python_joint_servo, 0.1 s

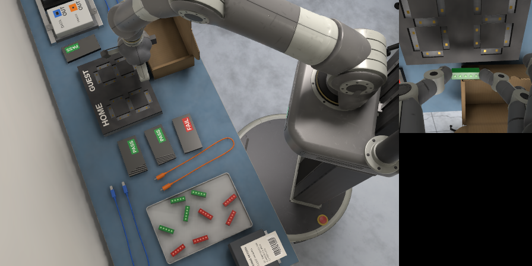R joints -8 56 -18 96 -142 -36 -141, 630 -61 121, 2 -1 -100, 54 -84 2, 42, tips 0 -34 176, 30 96 176, 0 32 178, -30 96 176. Torso joints 943. Camera 285 505 1365, 8 -30 -95, -97 -25 0
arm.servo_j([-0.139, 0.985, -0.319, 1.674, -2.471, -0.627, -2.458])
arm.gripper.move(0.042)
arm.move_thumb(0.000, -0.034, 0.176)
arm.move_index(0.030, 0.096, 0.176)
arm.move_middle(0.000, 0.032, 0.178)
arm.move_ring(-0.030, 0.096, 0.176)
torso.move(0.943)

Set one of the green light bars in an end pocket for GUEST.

arm.servo_j([-0.082, 1.061, -0.318, 1.528, -2.477, -0.692, -2.478])
arm.gripper.move(0.028)
arm.move_thumb(0.000, -0.026, 0.174)
arm.move_index(0.030, 0.095, 0.176)
arm.move_middle(0.000, 0.020, 0.175)
arm.move_ring(-0.030, 0.095, 0.176)
